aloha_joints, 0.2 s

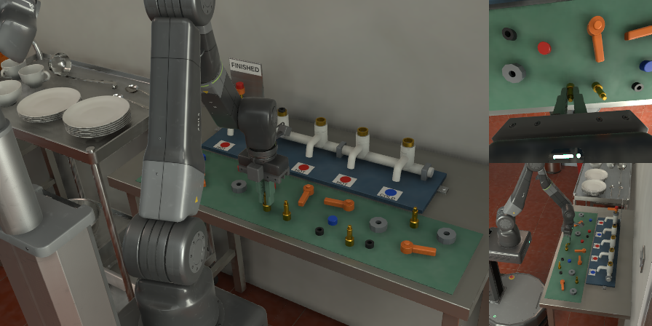R joints -17 37 108 0 36 17, 447 53 38, -1 0 -100, 0 -100 0, 11. Torso joints 452. Base. Camera -482 -611 894, 66 51 -55, 56 -82 -9
[-0.302, 0.638, 1.880, 0.006, 0.628, 0.298, 0.10, 0.452, 0.000, 0.000, 0.000]

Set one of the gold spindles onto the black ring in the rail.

[-0.307, 0.626, 1.792, 0.006, 0.729, 0.304, 0.00, 0.452, 0.000, 0.000, 0.000]
